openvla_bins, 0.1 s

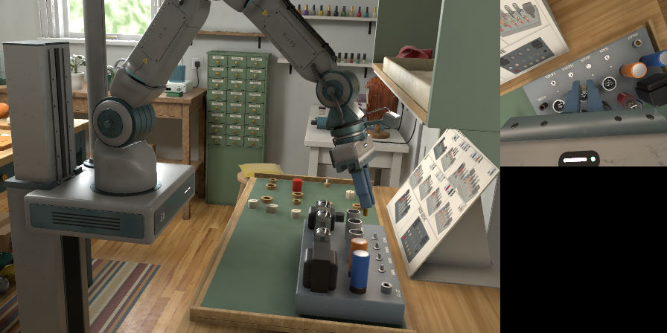R 227 66 1008, 27 96 10, -48 23 -85, 10. Base. Camera 496, 4 -96 -28

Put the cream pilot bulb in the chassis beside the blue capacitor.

129 134 109 128 126 128 0 128 128 128
